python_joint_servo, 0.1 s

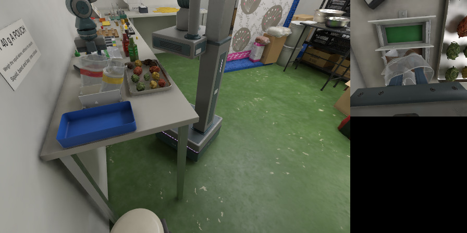R joints -87 51 -5 80 5 48 -69, 125 603 931, 0 0 -100, -51 -86 0, 25. Torso joints 601. Base. Camera -574 931 1236, 46 -59 -66, -78 -62 0
arm.servo_j([-1.518, 0.898, -0.086, 1.405, 0.090, 0.843, -1.203])
arm.gripper.move(0.025)
torso.move(0.601)
base.move(0.000, 0.000, 0.000)

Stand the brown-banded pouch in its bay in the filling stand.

arm.servo_j([-1.531, 0.850, -0.109, 1.375, 0.103, 0.922, -1.210])
arm.gripper.move(0.020)
